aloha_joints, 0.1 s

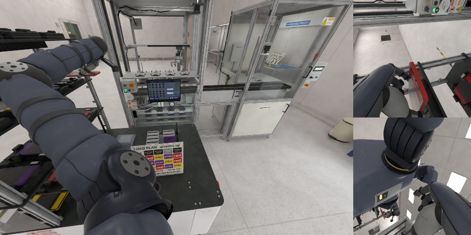R joints 27 82 -47 132 6 77 36, 226 -143 354, -14 98 -15, -59 4 80, 70, tips 15 -12 123, 15 101 125, 6 43 74, -10 40 66, -21 39 60. L joints 46 127 -52 68 56 -75 4, 31 889 482, -75 29 -60, -36 -93 0, 47, tips 15 -6 125, 14 -90 125, 7 -45 62, -10 -43 56, -22 -42 51. Torso joints 763. Base. Head 57 34. Camera 97 74 643, 45 69 -57, 84 -54 0
[0.805, 2.219, -0.908, 1.183, 0.981, -1.307, 0.071, 0.49, 0.015, -0.006, 0.125, 0.014, -0.090, 0.125, 0.007, -0.045, 0.062, -0.010, -0.043, 0.056, -0.022, -0.042, 0.051, 0.479, 1.427, -0.823, 2.298, 0.105, 1.341, 0.632, 0.73, 0.015, -0.012, 0.123, 0.015, 0.101, 0.125, 0.006, 0.043, 0.074, -0.010, 0.040, 0.066, -0.021, 0.039, 0.060, 0.763, 0.000, 0.000, 0.000, 1.001, 0.601]

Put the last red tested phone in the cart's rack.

[0.868, 2.222, -0.969, 1.082, 0.987, -1.219, -0.023, 0.33, 0.016, -0.030, 0.123, 0.016, -0.064, 0.124, 0.007, -0.045, 0.062, -0.010, -0.042, 0.056, -0.022, -0.042, 0.051, 0.478, 1.429, -0.823, 2.298, 0.105, 1.342, 0.630, 0.72, 0.015, -0.013, 0.124, 0.015, 0.106, 0.123, 0.006, 0.043, 0.074, -0.010, 0.040, 0.066, -0.021, 0.039, 0.060, 0.763, 0.000, 0.000, 0.000, 1.000, 0.601]
